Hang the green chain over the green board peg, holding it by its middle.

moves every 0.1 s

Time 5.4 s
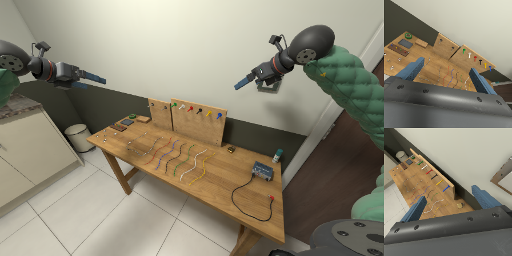C535 R556540385465565568587495549110e673575314 L398540385537552577593475473110e321592266

R500499498 L499499498
L508504498
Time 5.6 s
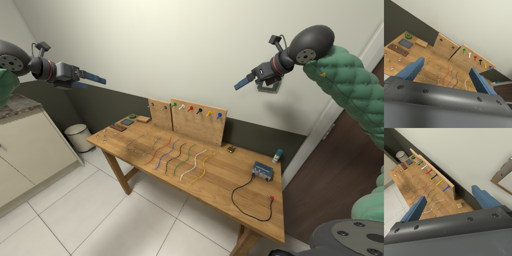C535 R556540385465565568587495549110e673575313 L398540385537552577593475473110e321592265

L522512498
L536521498499501501500
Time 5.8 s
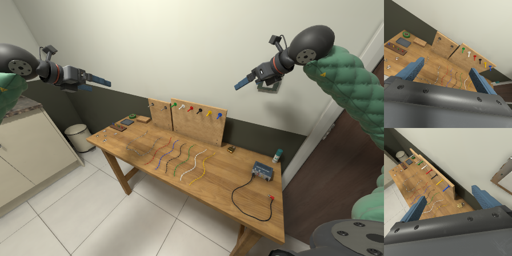C535 R556540385465565568587495549110e673575313 L404543385537553577593475473110e322593267

L544527498498501503490
L548530498496502504500
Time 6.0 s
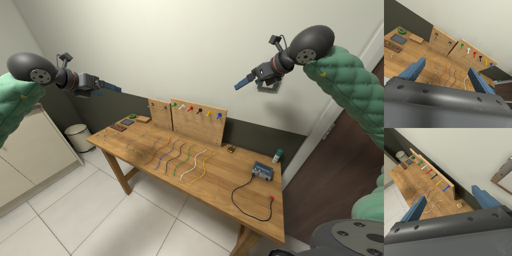C535 R556540385465565568587495549110e673575313 L414550385536555575593477472100e325596270

L547531497495503505485
R499498498 L547533496495503506500
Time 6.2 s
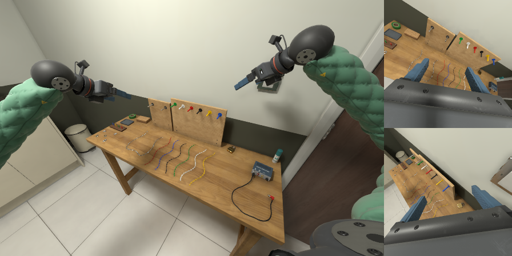C535 R556540384465565568587495549110e672575313 L423556385536559572593479471089e328597275

L547533496495503506489
L547534497494504506500
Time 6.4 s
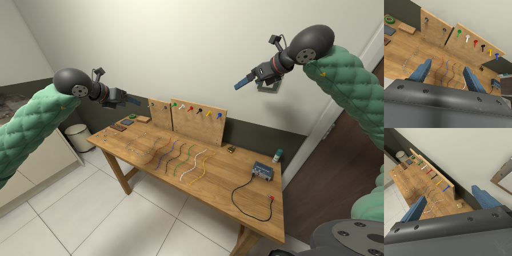C535 R555540384465565568587495549110e672575314 L433564384534563569594482470078e332599281

L545535497493504506489
L544535497494503506500
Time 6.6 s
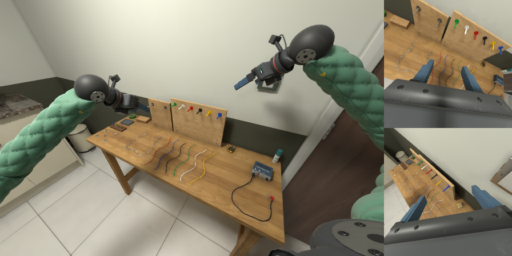C535 R555540384465565568587495549110e672575314 L443571384533568565594485468067e336601286

L544536497494503507489
L543537496494504507500
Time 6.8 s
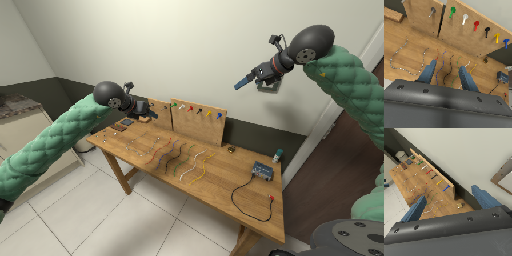C535 R555540384465565568587495549110e672575314 L452579384531573561593488466056e341603292

L542538496494504506489
L540538497494503506500
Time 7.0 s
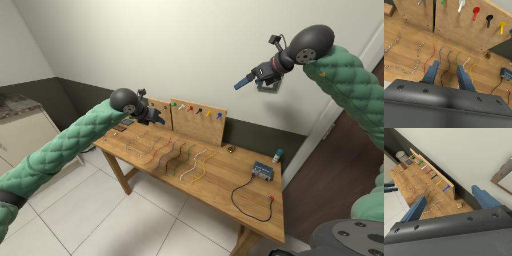C535 R555540384465565568587495549110e672575314 L461588383530577557593491464045e347605297

L539540498494503506489
L538541498494503506500
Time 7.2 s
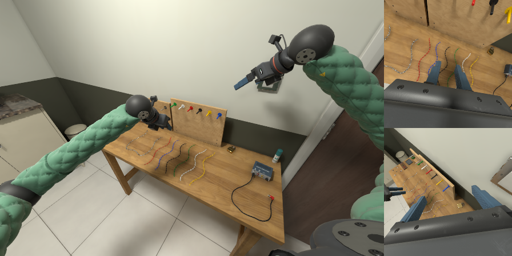C535 R555540384465565568587495549110e672575314 L467594383528579554593493463034e352607301

L536543497494503506496
L534544497495503506500
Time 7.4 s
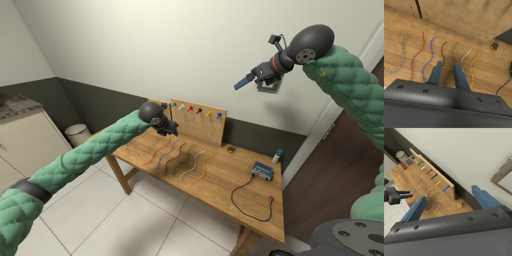C535 R555540384465565568587495549110e671575314 L477606383524584549592496461030e358610305

L532546498495503506500
L529547498496503505500
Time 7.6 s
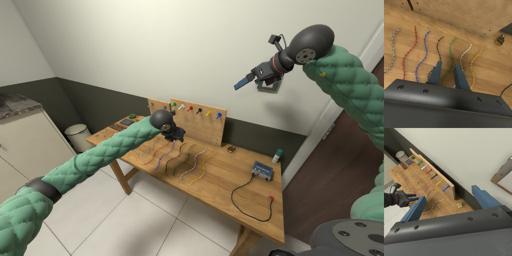C535 R555540384465565568587495549110e671575314 L482613383522586546592498460030e364613308

L526549499497502504500
L521551499498501502500
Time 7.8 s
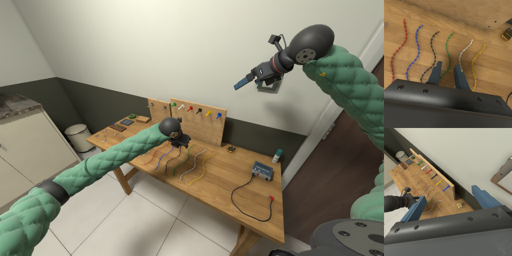C535 R555540384465565568587495549110e671575314 L488627383520588543591500458030e368617309

L515549500499501501500
L510543500
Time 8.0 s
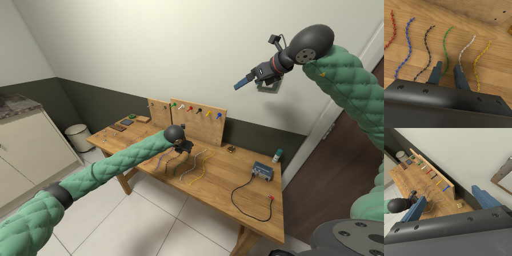C535 R555540384465565568587495549110e671575314 L491637383520588543590500457030e371622308

L505533500
L501518500
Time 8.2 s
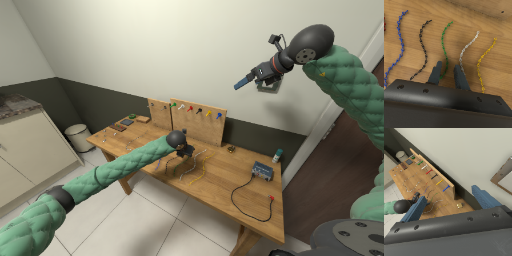C535 R555540384465565568587495549110e671575314 L492644383520588543590500457030e372625306

L500507499
hold
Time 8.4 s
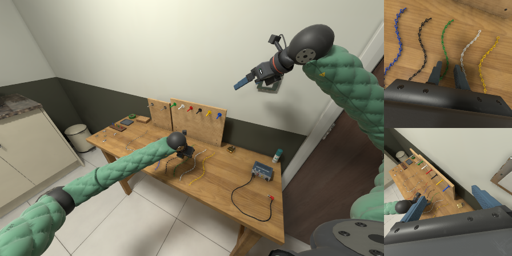C535 R555540384465565568587495549110e671575314 L492644384520588543590500457030e372626305

hold
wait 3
L499497498
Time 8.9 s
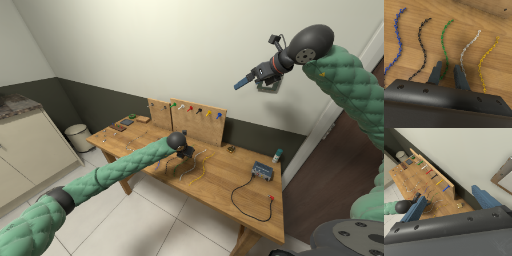C535 R555540384465565568587495549110e671575314 L492644383520588543590500457030e372626305

hold
hold
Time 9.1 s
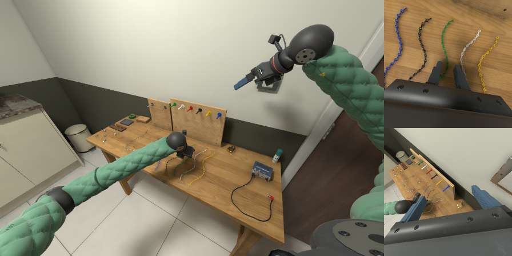C535 R555540384465565568587495549110e671575314 L492644383520588543590500457030e372626305

L499498499
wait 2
L500501498
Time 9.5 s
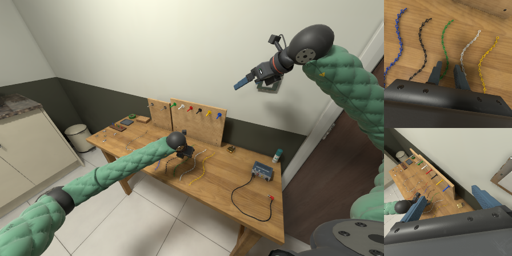C535 R555540384465565568587495549110e671575314 L492644383520588543590500457030e372626305

L500503498
L500504498
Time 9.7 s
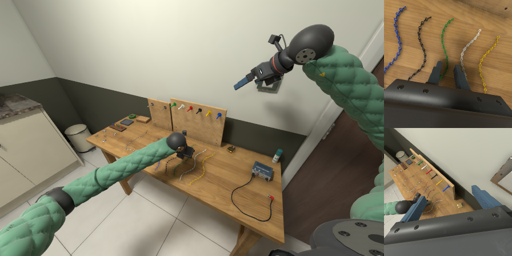C535 R555540384465565568587495549110e671575314 L492645383520588543590500457030e372626305

L500504499
L501505499
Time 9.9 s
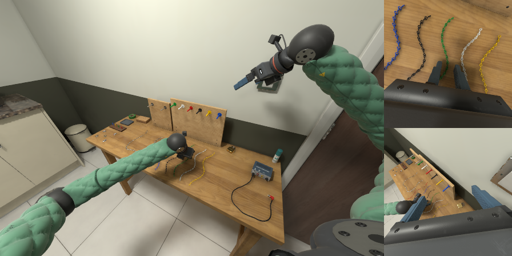C535 R555540384465565568587495549110e671575314 L493646383520588543590500457030e372627305

L500505498
L500504498
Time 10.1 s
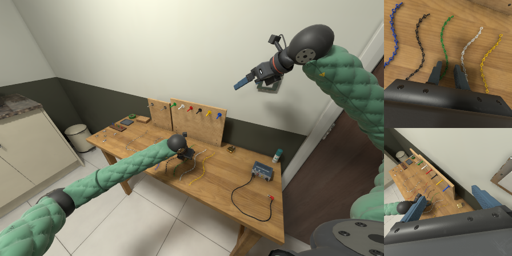C535 R555540384465565568587495549110e671575314 L493648383520588543590500457030e372628304

L499504499
L500504499
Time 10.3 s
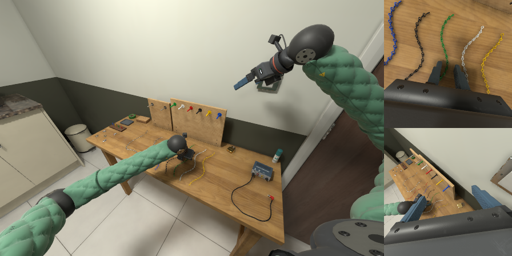C535 R555540384465565568587495549110e671575314 L493649383520588543590500457030e372628304

L499504499
L499504499
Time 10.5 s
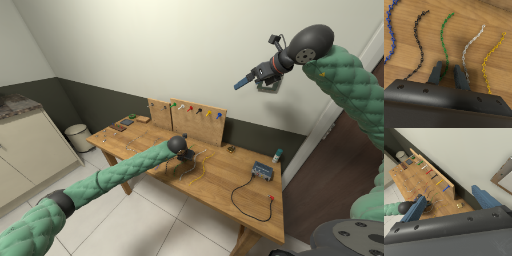C535 R555540384465565568587495549110e671575314 L493650383520588543590500457030e372629304

L499504499
L500505499
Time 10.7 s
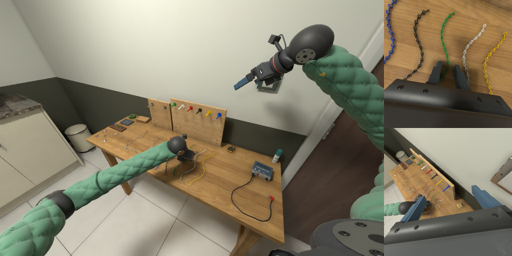C535 R555540384465565568587495549110e671575314 L493650383520588543590500457030e372629303

L500498499
hold
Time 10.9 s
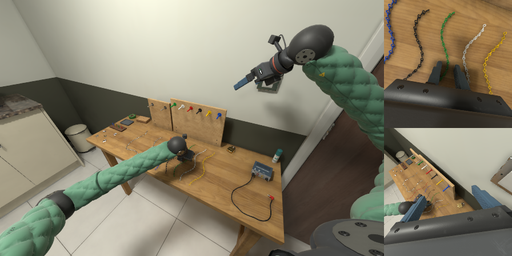C535 R555540384465565568587495549110e671575314 L493650383520588543590500457030e372629304

hold
L499499499
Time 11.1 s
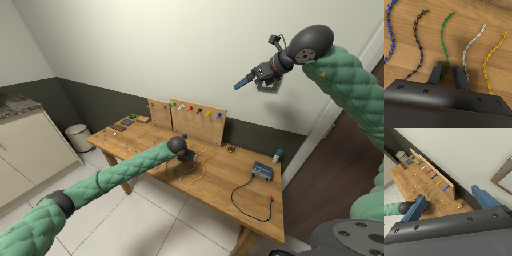C535 R555540384465565568587495549110e671575314 L493650383520588543590500457030e372629303

hold
hold
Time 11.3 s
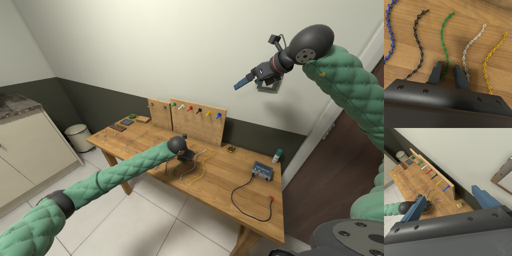C535 R555540384465565568587495549110e671575314 L493650383520588543590500457030e372629303

L499499499500500500470
hold
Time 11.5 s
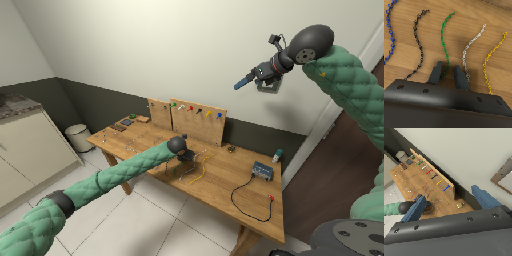C535 R555540384465565568587495549110e671575314 L493650383520588543590500457026e372629303

hold
hold
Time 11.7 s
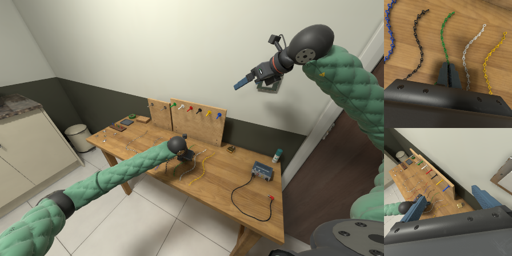C535 R555540384465565568587495549110e671575314 L493650383520588543590500457005e372629304

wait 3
L500498499
hold
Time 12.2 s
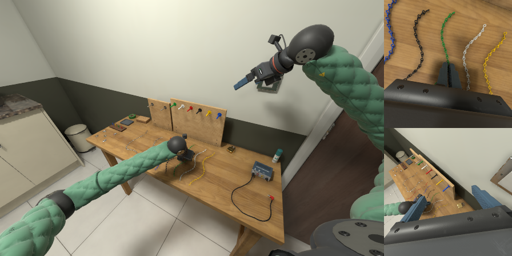C535 R555540384465565568587495549110e671575314 L493650383520588543590500457005e372629303

hold
L499491499
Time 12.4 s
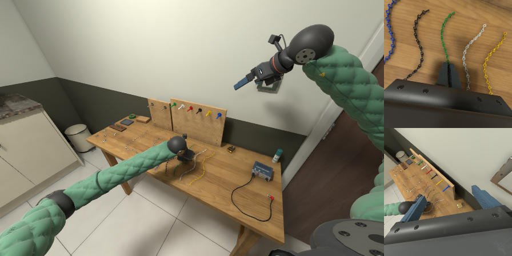C535 R555540384465565568587495549110e671575314 L493650383520588543590500457005e372629303

L499483499
L500476499500498499500
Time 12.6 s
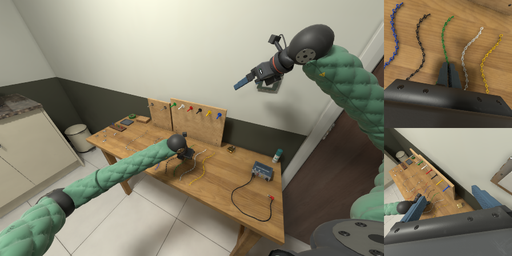C535 R555540384465565568587495549110e671575314 L493646383520588543591500458005e372628304

L500474499500497499500
L499468499500495498500
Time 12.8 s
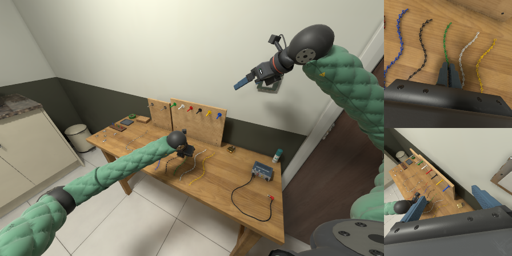C535 R555540384465565568587495549110e671575314 L493642383520588543591499459005e372626306

L498462500500492497500
L498459501500488496500
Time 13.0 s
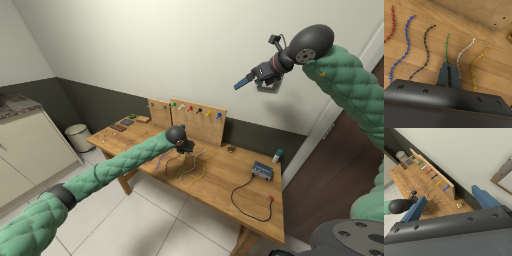C535 R555540384465565568587495549110e671575314 L492633383519588544594497466005e373624308

L497459502501485495500
L495459503501482494500
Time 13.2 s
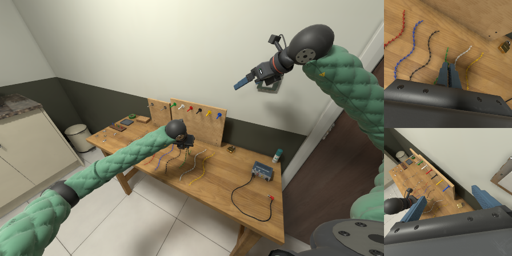C535 R555540384465565568587495549110e671575314 L492625384517587547597493477005e375623310

L492461505501480494500
L489460508500478493500e508488513
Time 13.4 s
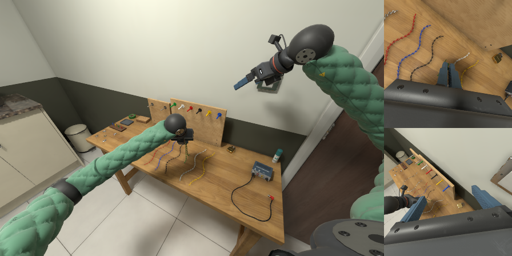C535 R555540384465565568587495549110e671575314 L490617385514586550599488492005e376621312

L486460511501477492500e500475515
L482460515501476492500e495468515
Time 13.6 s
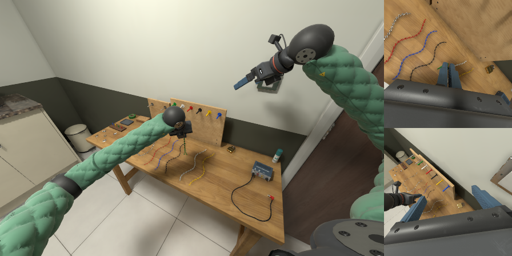C535 R555540384465565568587495549110e671575314 L488611387512585551599484505005e376617314

L480463517501475492500e491460515
L476465521501474491500e487455513
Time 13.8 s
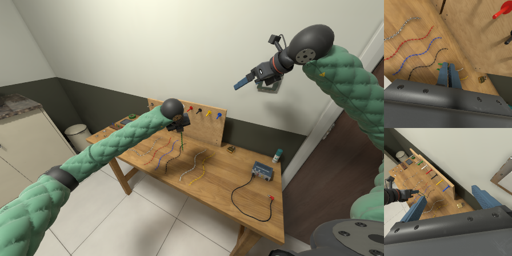C535 R555540384465565568587495549110e671575314 L483602392506584554594477527005e374609317

L473466524501473490500e488461510
L470470527500473490500e491466508
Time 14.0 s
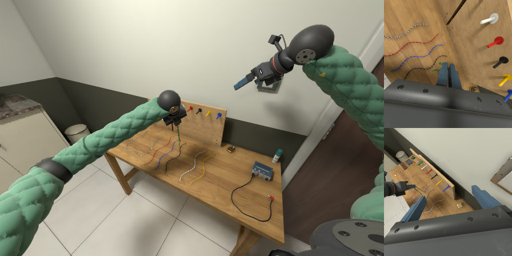C535 R555540384465565568587495549110e671575314 L477595398502584555585470544005e371600319

L469475529501473491500e494471507
L467477534501473491500e494466507
